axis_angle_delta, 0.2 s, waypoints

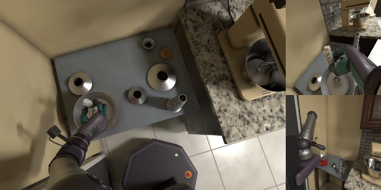R 517 45 1062, 71 -9 -69, -12 -99 1, 17, tips 15 29 124, 24 61 126, 6 61 125, -10 43 56, -22 42 51. Base. Camera 345 -60 1803, 15 -9 -98, -52 -85 0

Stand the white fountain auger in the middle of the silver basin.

position: -0.4 2.0 -3.1; rotation: -0.21 0.18 -0.96 1.6; gripper: 0.2; thumb: 0.2 2.0 -0.6; index: -0.2 -1.0 -0.3; middle: -0.1 -0.9 -0.4; ring: 0.0 0.0 0.0; little: 0.1 -0.1 0.1
base: 0.0 0.0 0.0
